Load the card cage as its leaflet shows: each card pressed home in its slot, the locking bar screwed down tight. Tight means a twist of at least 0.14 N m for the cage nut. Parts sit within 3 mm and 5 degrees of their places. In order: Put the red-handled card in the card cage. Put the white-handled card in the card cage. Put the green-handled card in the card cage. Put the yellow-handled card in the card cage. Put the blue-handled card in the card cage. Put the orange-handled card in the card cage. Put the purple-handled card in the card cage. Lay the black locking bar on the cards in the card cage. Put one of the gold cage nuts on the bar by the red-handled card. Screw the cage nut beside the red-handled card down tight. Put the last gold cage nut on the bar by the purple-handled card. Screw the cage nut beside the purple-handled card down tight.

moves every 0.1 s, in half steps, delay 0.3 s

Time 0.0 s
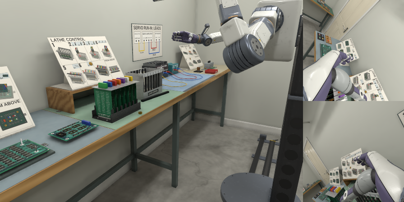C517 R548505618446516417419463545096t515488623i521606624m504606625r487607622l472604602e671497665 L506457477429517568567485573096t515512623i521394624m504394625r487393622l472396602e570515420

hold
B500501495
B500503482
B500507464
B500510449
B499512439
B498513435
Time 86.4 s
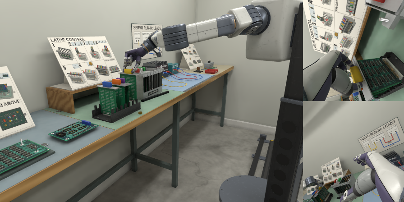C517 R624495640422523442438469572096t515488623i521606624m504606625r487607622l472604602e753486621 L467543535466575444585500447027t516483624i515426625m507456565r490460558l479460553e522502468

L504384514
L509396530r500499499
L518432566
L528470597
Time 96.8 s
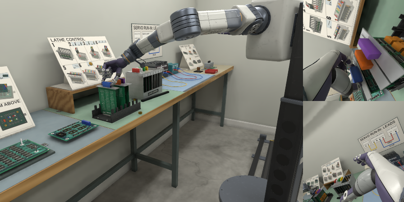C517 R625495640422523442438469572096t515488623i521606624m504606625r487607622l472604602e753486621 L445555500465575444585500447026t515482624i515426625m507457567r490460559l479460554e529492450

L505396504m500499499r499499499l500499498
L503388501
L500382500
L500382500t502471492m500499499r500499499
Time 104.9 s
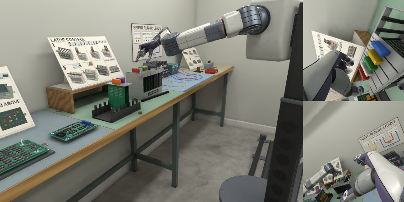C517 R624495640422523442438469572096t515488623i521606624m504606625r487607622l472604602e753486621 L480539584465575444585500447043t515493625i515413626m507456573r490459563l479461558e522512513

L456500387r500501501
L457500388r500501501e498470392
L457500388e505468392
L457500388502500499500e512464395
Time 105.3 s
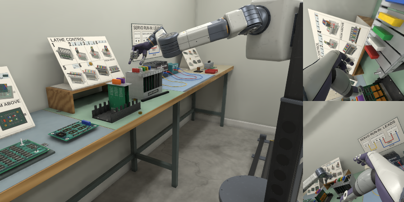C517 R625495640422523442438469572096t515488623i521606624m504606625r487607622l472604602e753486621 L473539564465575444585500447043t515493624i515413626m507457574r490459565l479461559e520511497

L457500388
L457500388
L459508392
L462524402
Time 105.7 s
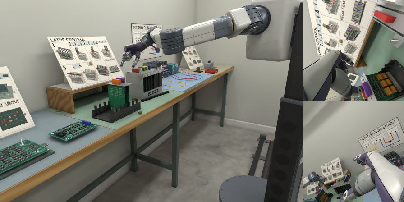C517 R625495640422523442438468572096t515488623i521606624m504606625r487607622l472604602e753485621 L463539539465576445585500447043t515493624i515413626m507457574r490460566l479461560e521503470

L470544427
L484562461
L495564487
L500554500
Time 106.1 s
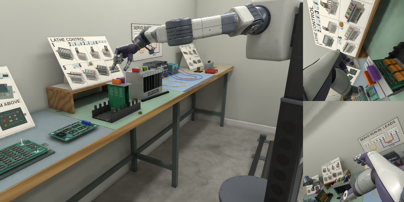C517 R625495640422523442438468572096t515488623i521606624m504606625r487607622l472604602e753485621 L456541520465576445585500447043t515493624i515413626m507457574r490460566l479461560e525497458

L501534502
L500516500
hold
hold
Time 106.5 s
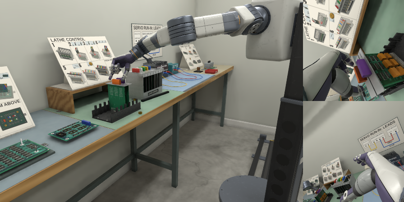C517 R625495640422523442438469572096t515488623i521606624m504606625r487607622l472604602e753485621 L454553515466576445585500447043t515493624i515413626m507457574r490460566l479461560e526497456

hold
L501500502t500494500i500505500
L502502499498502501500t500488500i500511500
Lt500488500i500511500
Lt500490500i500512500
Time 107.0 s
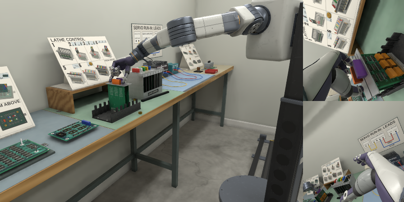C517 R625495640422523442438469572096t515488623i521606624m504606625r487607622l472604602e753485621 L454555515465576445585500447043t515492624i515414626m507457574r490460566l479461560e526498456

Lt500503500i500501500
Lt501492499i502511498m500500498r500500499l500499499
L500500500t502480496i503522495m500500497r500500497l501500497
Lt502471493i503528492m500500497
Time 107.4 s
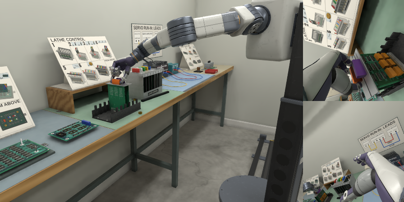C517 R625495640422523442438469572096t515488623i521606624m504606625r487607622l472604602e753485621 L454555515465575444584500446029t515483625i515423626m507457574r490460566l479461560e526498456

Lm500500497r500500497l501500497
L500496500t502470492i503529491m500500497r500500497l501500497
L502478499m500500497
L502456499m500500497r500500497l500500498
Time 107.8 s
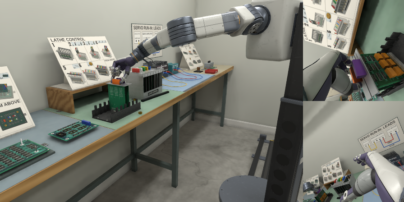C517 R625495640422523442438469572096t515488623i521606624m504606625r487607622l472604602e753485621 L454555515465575444584500446026t515482624i514425625m507457571r490460563l479461557e526498456

L503432501m500500497l500500498
L505418501m500500497r500499497
L503402501
L502394499m500500497l500499499
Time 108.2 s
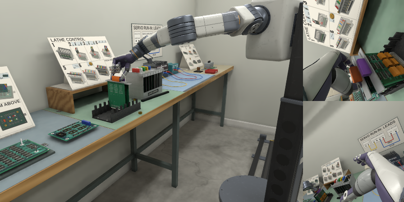C517 R624495640422523442438469572096t515488623i521606624m504606625r487607622l472604602e753485621 L454550515465575444584500446026t515482624i514426625m507456568r491460560l479461554e527497455

L500388500t501470492m500499498r499499498
L500386500
L502386503
L506390515m500499499r500498499l500499499
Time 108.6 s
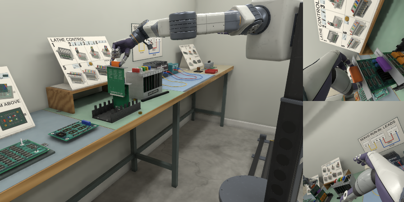C517 R625495640422523442438469572096t515488623i521606624m504606625r487607622l472604602e753485621 L454530515465575444584500446026t516482624i514426625m507456564r491459557l479460552e527493453

L519422547e476510549
L531456579
L540484602
L542496610
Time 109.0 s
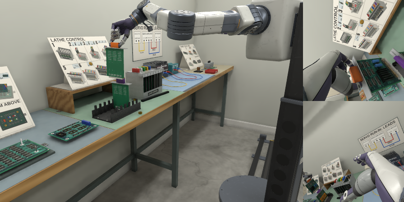C517 R625495639422523442438468572096t515488623i521606624m504606625r487607622l472604602e753485621 L456507518465576445584500446027t515482624i514425625m507455563r490457556l478459551e524492459

L543500607
L545500606
L544498604
L543498607e493504602
